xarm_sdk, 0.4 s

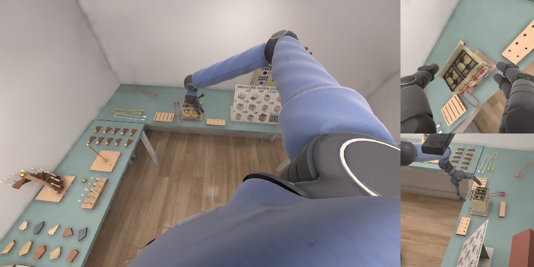R 889 -434 188, 54 -39 -75, -83 -10 -55, 127, tips 0 -76 177, 15 74 178, -15 74 178. Base. Camera 123 -45 934, 53 -29 -80, -49 -87 0
arm.set_servo_cartesian([888.9, -433.9, 188.3, -143.9, -22.1, -98.7])
arm.set_gripper_position(708)
arm.move_thumb(0.0, -75.6, 176.9)
arm.move_index(15.2, 73.8, 178.4)
arm.move_middle(-15.2, 73.7, 178.2)
base.move(0.0, 0.0, 0.0)

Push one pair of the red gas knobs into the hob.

arm.set_servo_cartesian([903.1, -441.4, 190.6, -154.2, -11.2, -104.5])
arm.set_gripper_position(707)
arm.move_thumb(0.0, -75.5, 177.0)
arm.move_index(15.2, 74.2, 178.3)
arm.move_middle(-15.2, 73.6, 178.0)
base.move(-0.2, 0.0, 0.0)
